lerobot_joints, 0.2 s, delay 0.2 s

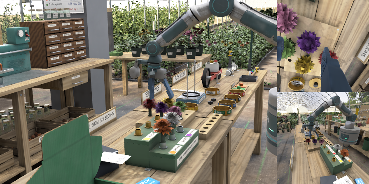R joints 19 54 73 0 49 93, 686 -226 161, 6 -3 -100, 92 -38 7, 90. Torso joints 271. Base. Camera 642 1566 613, 6 -97 -23, -100 -6 -3
{"j1.pos": 18.9, "j2.pos": 53.6, "j3.pos": 73.5, "j4.pos": -0.3, "j5.pos": 48.9, "j6.pos": 93.4, "grip.pos": 100, "t1.pos": 270.9, "forward.pos": 0.0, "left.pos": 0.0, "turn_left.pos": 0.0}

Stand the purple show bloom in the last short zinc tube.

{"j1.pos": 18.9, "j2.pos": 55.0, "j3.pos": 73.5, "j4.pos": -0.3, "j5.pos": 47.5, "j6.pos": 93.4, "grip.pos": 100, "t1.pos": 270.9, "forward.pos": 0.1, "left.pos": 0.1, "turn_left.pos": 0.0}
